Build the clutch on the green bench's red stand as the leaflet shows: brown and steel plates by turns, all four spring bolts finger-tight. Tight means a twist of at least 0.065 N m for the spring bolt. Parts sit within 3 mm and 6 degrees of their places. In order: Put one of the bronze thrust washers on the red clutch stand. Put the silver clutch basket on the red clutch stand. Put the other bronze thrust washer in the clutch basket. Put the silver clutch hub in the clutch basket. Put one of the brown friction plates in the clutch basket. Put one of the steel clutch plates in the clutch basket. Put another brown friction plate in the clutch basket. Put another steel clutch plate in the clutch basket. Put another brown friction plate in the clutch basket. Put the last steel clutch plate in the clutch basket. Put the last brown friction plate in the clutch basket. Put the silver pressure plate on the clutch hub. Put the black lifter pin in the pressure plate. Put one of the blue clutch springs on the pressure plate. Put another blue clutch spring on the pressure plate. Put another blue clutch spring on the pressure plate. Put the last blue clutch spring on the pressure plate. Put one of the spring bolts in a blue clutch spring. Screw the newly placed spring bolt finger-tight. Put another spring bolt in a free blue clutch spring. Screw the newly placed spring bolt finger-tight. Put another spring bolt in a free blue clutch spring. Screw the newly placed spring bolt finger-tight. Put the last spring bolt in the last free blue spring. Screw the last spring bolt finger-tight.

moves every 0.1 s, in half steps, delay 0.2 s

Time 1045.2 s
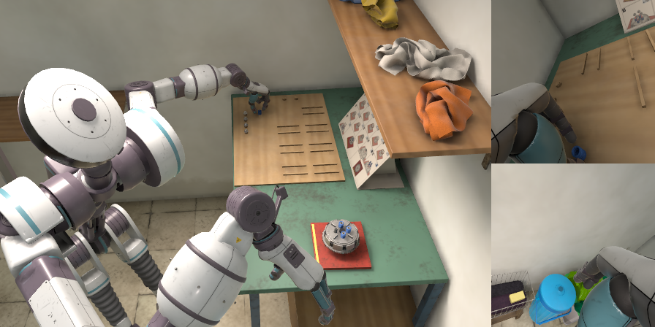C544 R520721378501600500575499434119t521486652i530630654m506630655e425723328 L503826683500600500415500447013t521466653i523418655m509446592e385752611

L500502500
Lt500498500i500504500
Lt500494500i501507500
Lt500491500i501507500
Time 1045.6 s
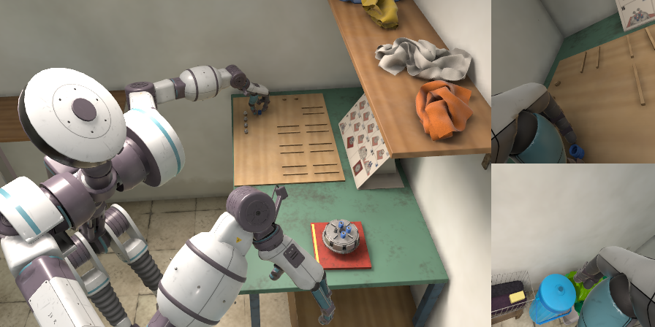C544 R520721378501600500575499434119t521486652i530630654m506630655e425723328 L503827684500600500415500447013t521466653i523418655m509446592e385753611

Lt500495500i501507500
Lt500496500
Lt500499500i500503499
Lt501495499i501506498m500500499
